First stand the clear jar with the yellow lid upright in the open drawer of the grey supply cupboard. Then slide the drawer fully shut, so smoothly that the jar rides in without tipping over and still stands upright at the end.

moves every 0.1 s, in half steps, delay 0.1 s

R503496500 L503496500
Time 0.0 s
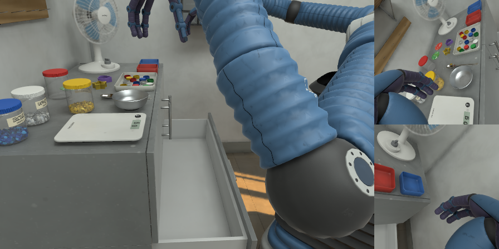C526 R513538585500600500424500565116t515473639i523611642m506611642r489611637e641511621 L489519407500600500576500435116t515527639i523389642m506389642r489388637e545547309

hold
Le492514509
Le488524514
Le485526521
R504496501 Le486522520
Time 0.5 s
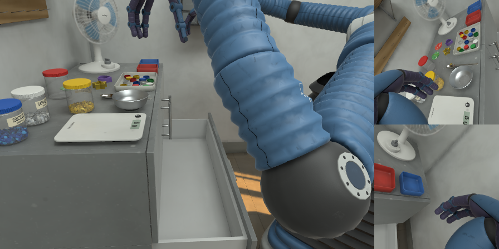C526 R513538585500600500424500565116t515473639i523611642m506611642r489611637e641511621 L489519407500600500576500435116t515527639i523389642m506389642r489388637e543551312

R504496501 Le486522520
L504498501e486524520
Le485524521
Le485524521
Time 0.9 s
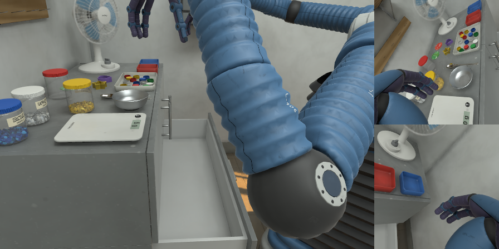C526 R513538585500600500424500565116t515473639i523611642m506611642r489611637e642511621 L489519407500600500576500435116t515527639i523389642m506389642r489388637e540555316

Le485526521
Le484528525
Le483530530
Le483528530
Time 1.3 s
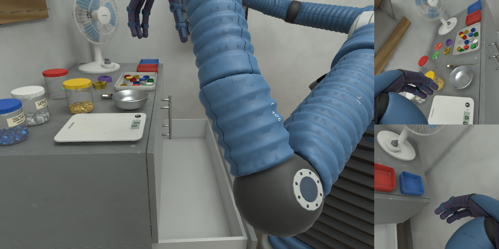C526 R513538585500600500424500565116t515473639i523611642m506611642r489611637e642511621 L489519407500600500576500435116t515527639i523389642m506389642r489388637e536560321

Le481530531
Le480530533
Le482528534
hold
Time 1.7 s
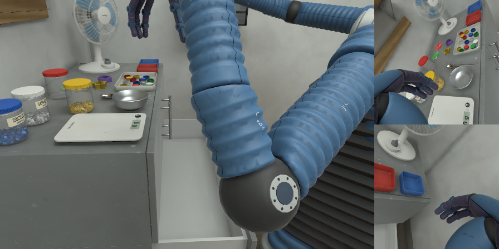C526 R513538585500600500424500565116t515473639i523611642m506611642r489611637e641511621 L489519407500600500576500435116t515527639i523389642m506389642r489388637e532566328

hold
hold
hold
L500496503
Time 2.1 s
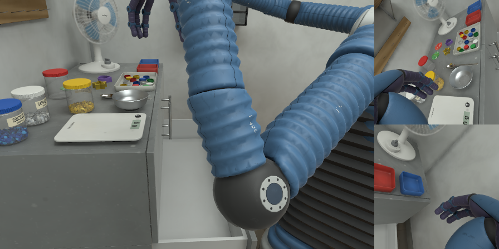C526 R513538585500600500424500565116t515473639i523611642m506611642r489611637e642511621 L489519407500600500576500435116t515527639i523389642m506389642r489388637e532566329

L487502510502500501500t500498501i500501500m500501500r500502500e506494490
L469508518502498504500t500493502i500504501m500502500e515480473
L448518527503494505500t500499500i500501500m500501500e522464458
L431522536505492507500t500494502i500505501m500503500e514464468
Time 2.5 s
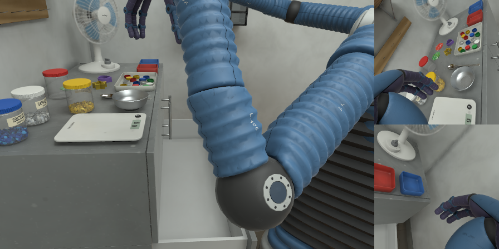C526 R513538585500600500424500565116t515473639i523611642m506611642r489611637e641511621 L485520410499600501577501436116t515522640i523391643m506390642r489390637e534561324

L420528542507492511500t500504499i500499499m500501500e503478487
L414530545507492514500
L413532547508490515500m500499500
L414530545510488513500e488498511
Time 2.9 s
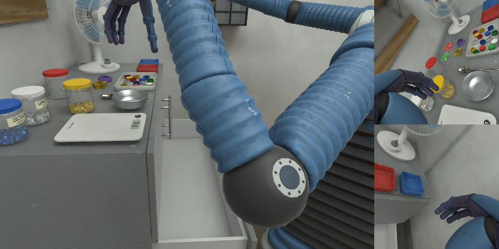C526 R513538585500600500424500565116t515473639i523611642m506611642r489611637e641511621 L469526418494600504580507440116t515524640i523392642m506392642r489390637e534557322

L414528545510488516500e486500514
L414530545510488516500
L414532545510488516500
L416530547510488516500
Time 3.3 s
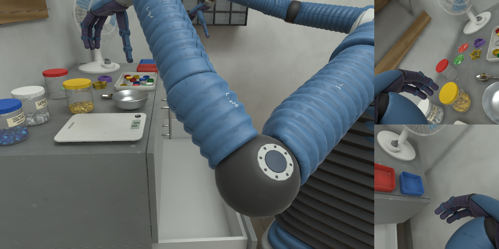C526 R513538585500600500424500565116t515473639i523611642m506611642r489611637e641511621 L451533427484598509583518447116t515526639i523391642m506391642r489390637e531554324

L414528545508490515500
L414528545510490513500e472482524
L420526542508492512500e467512542
L431526538505494510500
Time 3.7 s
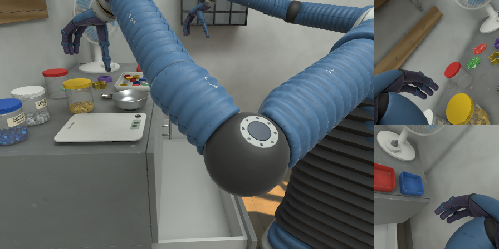C526 R513538585500600500424500565116t515473639i523611642m506611642r489611637e642511621 L432540437475596512585528455116t515526639i523391642m506391642r489390637e527547326

L450516528505496507500
L470508519503498505500
L487500510
hold
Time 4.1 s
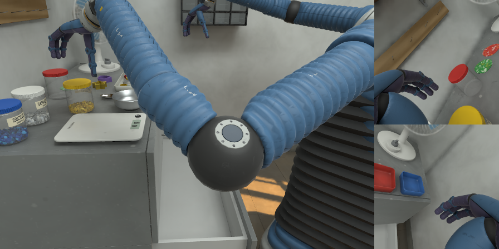C526 R512538585500600500424500565116t515473639i523611642m506611642r489611637e642511621 L420545443470594514585533459116t515526639i523391642m506391642r489390637e521553335

R503496500
hold
L503496500
hold
L504494501
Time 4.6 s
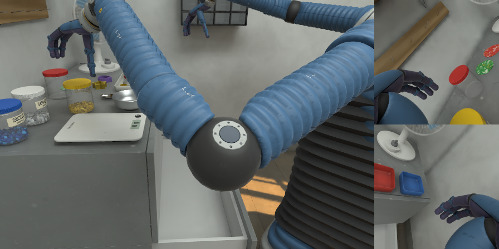C526 R513538585500600500424500565116t515473639i523611642m506611642r489611637e642511621 L420545444470594515585533459116t515526639i523391642m506391642r489390637e521553335

R504496501 L506492500
L506490500
hold
hold
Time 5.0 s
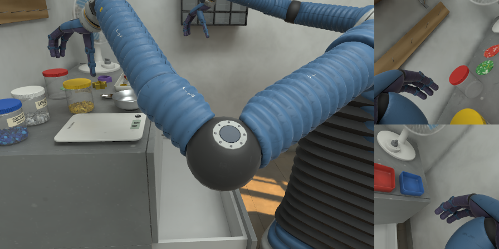C526 R513538585500600500424500565116t515473639i523611642m506611642r489611637e642511621 L420544444470594515585534459116t515526639i523391642m506391642r489390637e521553335

hold
L499516502t500498501i500503501m500502500r500502500
R503496500 L494538500500498500500t500496502i500506501m500505500r500505500
L493560502i500506500r500505500
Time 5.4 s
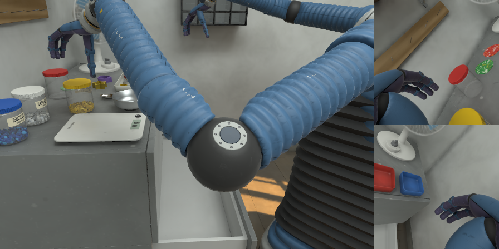C526 R513538585500600500424500565116t515473639i523611642m506611642r489611637e642511621 L419548444470594514585533459116t515524640i523393642m506393642r490392637e522555335

L496566502t500496501i500504500m500505500r500505500
L499572502t500494501i500504500m500505500r500505500
L503568500t500493501i500505500m500505500r500505500
L503554500t500492502m500505500r500505500
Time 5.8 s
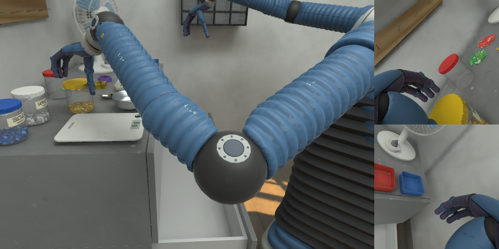C526 R513538585500600500424500565116t515473639i523611642m506611642r489611637e642511621 L418561444470594514585533460106t515519641i523399642m506399642r490398637e524559334

L503534500t500493502i500504500m500505500r500505500
L503514500t500490500i500505500m500505500r500505500
Li500505500m500505500r500505500
L503496500t499498497i500505500m500505500r500505500
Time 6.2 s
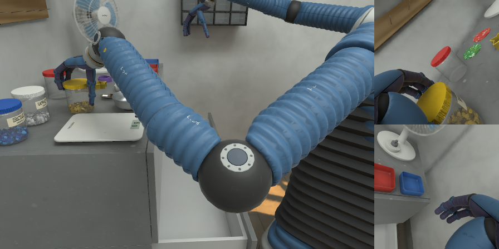C526 R513538585500600500424500565116t515473639i523611642m506611642r489611637e642511621 L418569444470594514585533459085t516506643i523406642m506406642r490405637e526562333

Li500505500m500505500r500505500
Li500505500m500505500r500505500
Li500505500m500505500r500505500
Lt501498500i500501500m501500500r500505500
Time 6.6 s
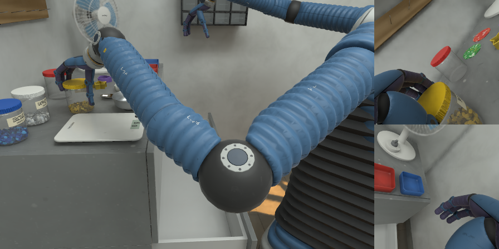C526 R513538585500600500424500565116t515473639i523611642m506611642r489611637e642511621 L418569444470594514585533459091t514514640i523407642m506409642r490412637e526562333

L503492500t501482507i499511500m500505499
L503484500t501466509i499520499m500510499
L504470501t501455505i498527497m500514497
L506450502i498527497m500515497r500501500
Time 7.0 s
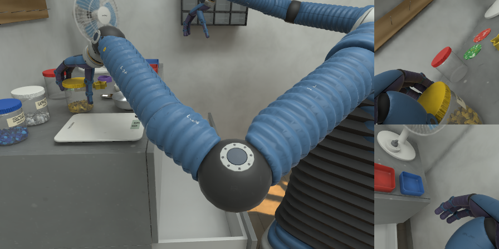C526 R513538585500600500424500565116t515473639i523611642m506611642r489611637e642511621 L418567444470594514585533460080t514504645i523409642m506410642r490414637e526562333

L507434501t502463502m500516497r500507499
L510424503t503463503
L515428504m500516497
L513444506
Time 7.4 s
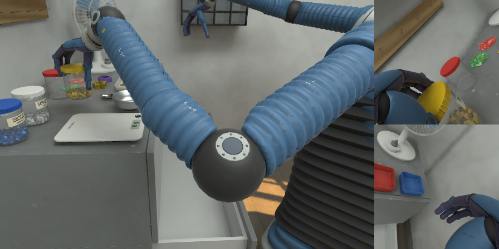C526 R513538585500600500424500565116t515473639i523611642m506611642r489611637e642511621 L419555445470594514585533459079t514503645i523409642m506410642r489415637e523558334

L512462505
L509480502
L504490501
hold
